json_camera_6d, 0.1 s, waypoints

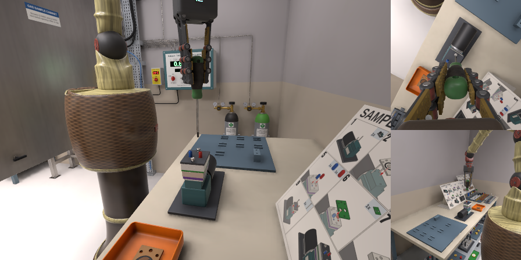R 3 -134 472, 3 96 28, 94 -12 33, 30. Camera 336, -3 -96 -28
{"arm": {"position": [0.003, -0.134, 0.472], "rotation": [-0.350, -0.256, 0.901, 0.937, -0.122, 0.329], "gripper": 0.030}}

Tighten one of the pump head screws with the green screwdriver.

{"arm": {"position": [0.003, -0.131, 0.472], "rotation": [-0.342, -0.258, 0.904, 0.939, -0.118, 0.322], "gripper": 0.000}}
